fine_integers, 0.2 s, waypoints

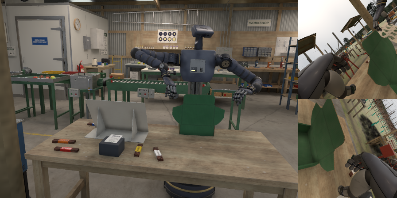R 486 -196 282, 12 -13 -99, 72 70 0, 54, tips 15 12 124, 21 81 125, 4 81 125, -12 82 122, -27 84 109. L 455 266 263, 46 -46 -76, -54 54 -65, 43, tips 15 -18 124, 21 -76 125, 4 -76 125, -12 -77 121, -28 -79 109. Base. Camera 2007 -82 611, -96 -17 -23, -18 98 2
48553,-19631,28200,11574,27492,-1057,5359,1474,1239,12443,2133,8087,12509,373,8108,12520,-1228,8185,12168,-2713,8423,10903,45541,26626,26313,-10475,25152,-9223,4302,1508,-1803,12407,2056,-7592,12530,369,-7617,12505,-1209,-7675,12129,-2762,-7886,10947,0,0,0

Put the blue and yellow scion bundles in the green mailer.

48776,-19772,28052,11583,27515,-1058,5399,1481,1285,12441,2130,8107,12510,378,8042,12521,-1202,8124,12172,-2710,8422,10904,45786,26531,26231,-10488,25172,-9207,4299,1519,-1780,12408,2054,-7609,12532,372,-7622,12501,-1206,-7685,12129,-2761,-7902,10946,1604,-41,-548
